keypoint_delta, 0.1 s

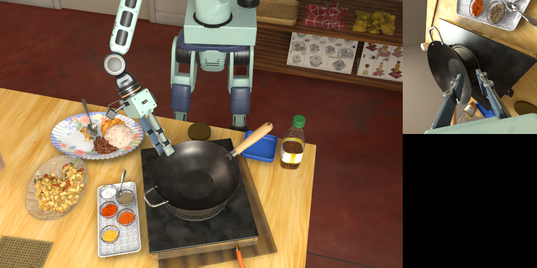R -115 939 815, 46 76 -45, -53 65 55, 36. Camera 1113, 0 73 68, 100 0 0

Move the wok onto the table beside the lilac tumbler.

R511517491500500500500500500
